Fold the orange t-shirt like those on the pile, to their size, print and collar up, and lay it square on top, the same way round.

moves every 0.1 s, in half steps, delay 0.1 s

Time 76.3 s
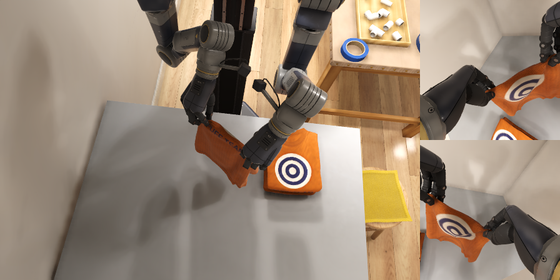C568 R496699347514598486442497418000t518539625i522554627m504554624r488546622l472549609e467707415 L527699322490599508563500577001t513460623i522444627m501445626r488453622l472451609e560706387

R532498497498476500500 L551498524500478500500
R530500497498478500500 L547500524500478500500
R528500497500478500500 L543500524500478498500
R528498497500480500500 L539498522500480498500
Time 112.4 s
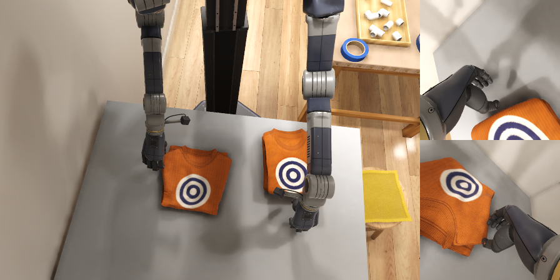C568 R452769342500600500486500401035t515522624i521572625m504572625r487572622l472574609e448694442 L567767294501593537504463593047t515484624i521423626m504422625r488422622l473421610e577697375

L499498512
L499498514
L501500512
L501500512e508502508
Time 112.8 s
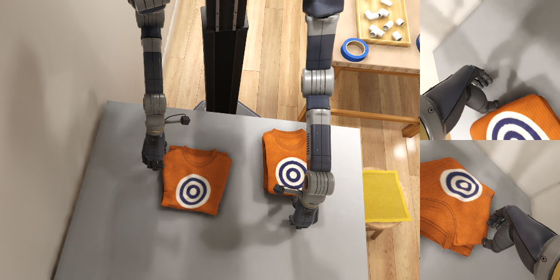C568 R452769342500600500486500401035t515522624i521572625m504572625r487572622l472574609e448694442 L567767296501593537504463593046t515484624i521423626m504422625r488422622l473421609e577699378

L499500514
L501500512
L501500512
L500498510
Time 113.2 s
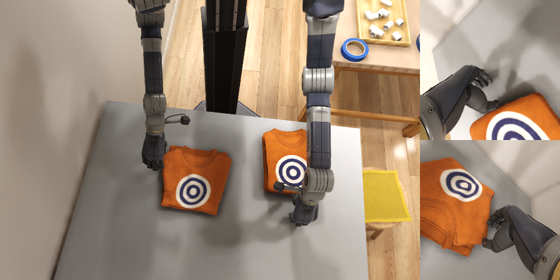C568 R452769342500600500486500401035t515522624i521572625m504572625r487572622l472574609e448694442 L567767299502593537504463593046t515483624i521423626m504422625r488422622l473421610e578700380

L500498508
L502500506
hold
hold
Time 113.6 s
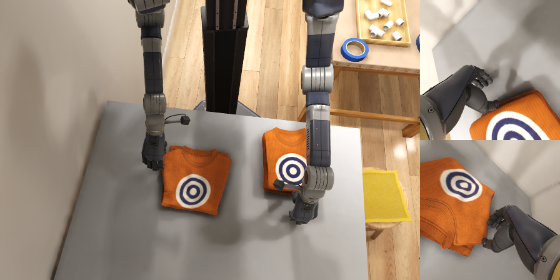C568 R452769342500600500486500401035t515522624i521572625m504572625r487572622l472574609e448694442 L568767300501593538504462593046t515483624i521423626m504422625r488422622l473421609e578700381

L498496498498502500500
R498500500 L496492492498504500500
L495486484498508502500
R500502502500502500500 L493480480496512502500
R500502502 L487468487494514502500
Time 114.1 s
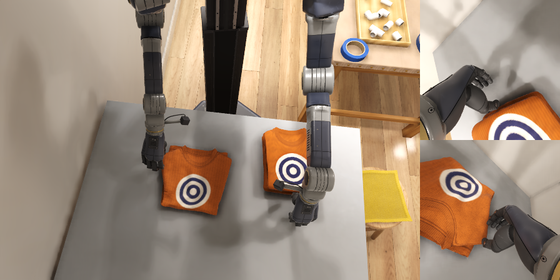C568 R452769342500600500486500401035t515522624i521572625m504572625r487572622l472574609e448695442 L567765297502593536509464593046t515483624i521423626m504422625r488422622l473421610e578699379

R500502502500502500500 L476458501492516502500
R500502502500504500500 L461454512492518502500
R500502502500504500500 L447452516492520504500
R498504502500504500500 L441460517492522504500
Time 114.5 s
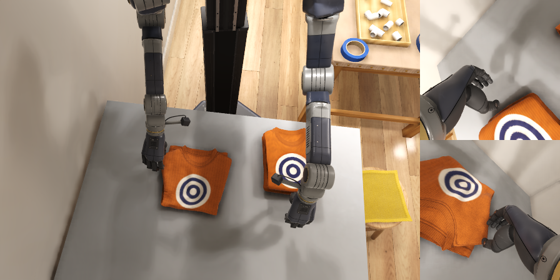C568 R452770342500600500484500401035t515522624i521572625m504572625r487572622l472574609e449695442 L560756297506595530521470593046t515483624i521423626m504422625r488422622l473421609e577701382

R498504500500504500500 L441470517492524504500
R500504500498504500500 L443478523492524504500
R500504502500504500500 L445480528492522504500
R500504502500504500500 L444484534492522504500
